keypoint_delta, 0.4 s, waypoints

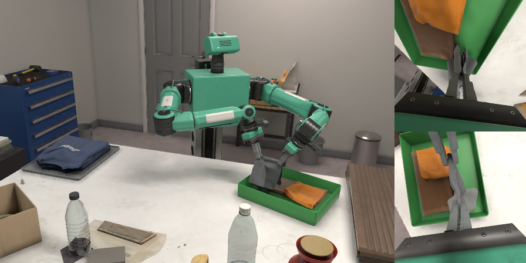R 294 694 1542, 30 92 -24, -62 0 -79, 3. L 385 690 1475, -40 86 31, -62 0 -79, 11. Base. Camera 1687, 1 35 94, 100 -2 0

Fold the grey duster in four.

R502537503497500496502500503 L503539502502499505495500496
